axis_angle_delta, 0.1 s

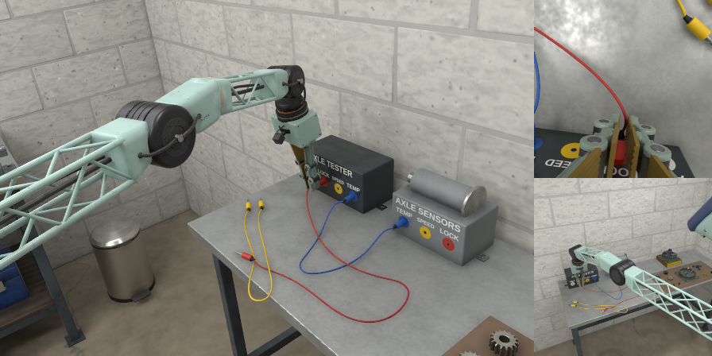R 1133 405 66, 18 -1 -98, 1 100 -1, 9. Base. Camera 347 -608 786, 47 75 -47, 81 -58 -11

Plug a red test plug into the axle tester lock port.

position: 1.4 -0.1 -0.2; rotation: 0.07 -1.00 -0.07 1.8; gripper: 1.0
base: 0.0 0.0 0.0
